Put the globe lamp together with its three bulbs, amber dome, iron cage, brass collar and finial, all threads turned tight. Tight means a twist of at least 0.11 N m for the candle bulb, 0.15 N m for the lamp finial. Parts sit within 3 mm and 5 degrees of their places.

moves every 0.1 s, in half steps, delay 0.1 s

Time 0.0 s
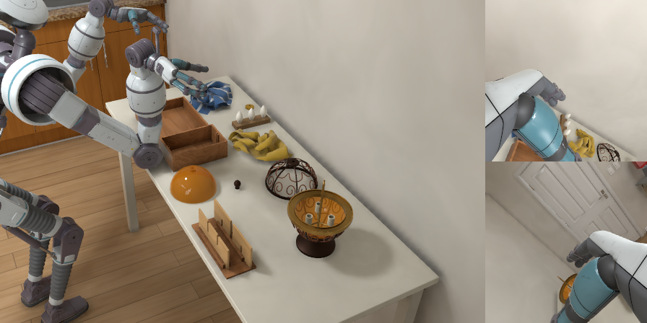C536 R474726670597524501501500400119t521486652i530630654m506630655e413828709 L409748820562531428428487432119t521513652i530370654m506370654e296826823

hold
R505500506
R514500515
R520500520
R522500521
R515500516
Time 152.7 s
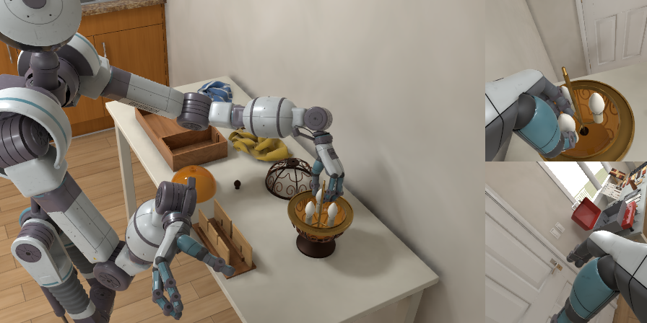C536 R488726445569524432430500429119t521486652i530630654m506630655e419811538 L575801613479596482436500577023t522463652i534418654m508420653e466762679

L500500500t500501500i500499500m500499500
hold
L499500498500484500500e485520507
L497500502500452500500
L495500504500426500500
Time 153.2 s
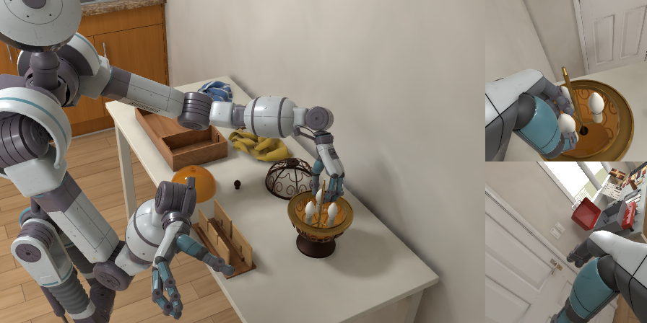C536 R488726445569524432430500429119t521486652i530630654m506630655e419811538 L575801613479596482434500575027t522465653i534417655m508418654e465763678

L494496505500414500500e441560535
L494494502499412498500
L496498501500410500500i500501500
L496500498500408500500
L496500495500402500500
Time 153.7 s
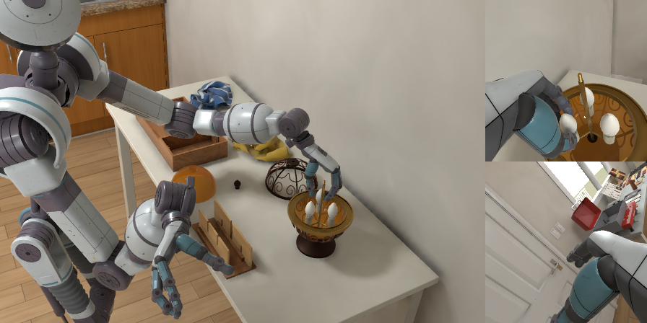C536 R488725445569524432430500429119t521486652i530630654m506630655e419811538 L574801613496596472401499513027t522465653i534416655m508418654e453777685

L495502496503396500500
L495500494503392500500t500501501i500503500m501502501
L498502491503390500500t500498500i499502500m501500501
L499502493503412500500t501491498i499504499m500502499e527496401
L501500494504454502500t502483496i499506498m499505498
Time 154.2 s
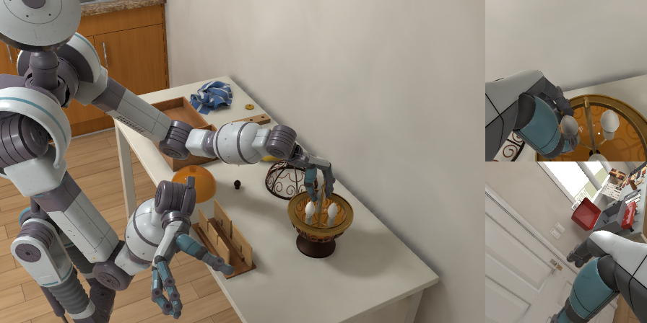C536 R487725445569524432430500429119t521486652i530630654m506630655e419811538 L574800613519596479429499429028t520468654i534419655m509419654e451786664

L502500503506508501500t502483496i499507498m499506498
L505502509503562500500t503483496i499508498m500506498
L506504511502598499500e479496607
L507502509500610497500e485482615
L508502507499608498500e496468599
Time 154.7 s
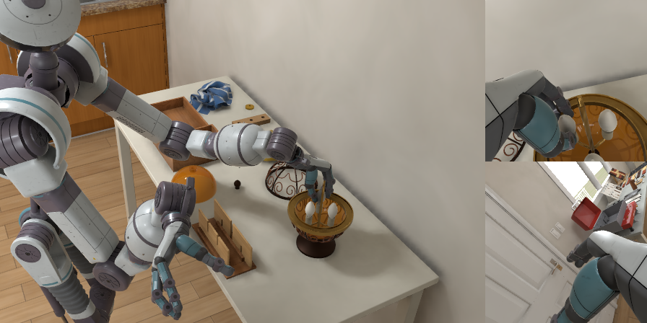C536 R487725445569524432430500429119t521486652i530630654m506630655e419811538 L574801612515596478418500443023t521464653i533420654m509422653e451785669

L506502505497602500500
L505502504497596500500
L506502501499592498500
L506500501499590498500
L504502499497590500500
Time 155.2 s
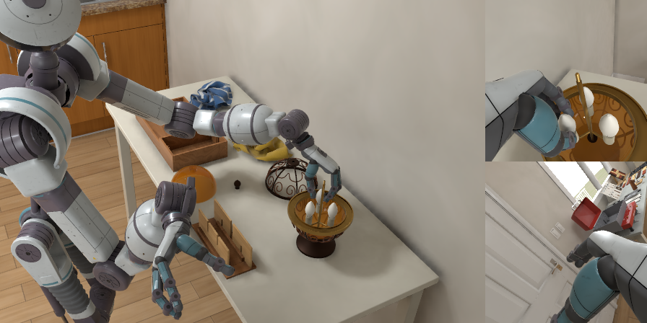C536 R488726445569524432430500429119t521486652i530630654m506630655e419811538 L574801613493596475404500527022t522463653i534419654m509421653e455775685

L505502496497588500500e562432465
L503500498497566500500
L502500499498532501500
hold
L497500500t500486496i499510498
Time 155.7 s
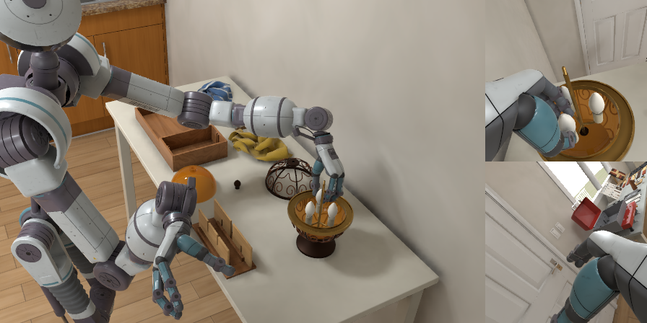C536 R488726445569524432430500429119t521486652i530630654m506630655e419811538 L575801613479596482436501577022t521463653i534419654m509420653e466762679

Lt500487496i499509498
Lt501494499i499504499m500503499
Lt501500500i500499500m500501500
Lt501500500m500499500
Lt501501500i500499500
Li500499500m500499500
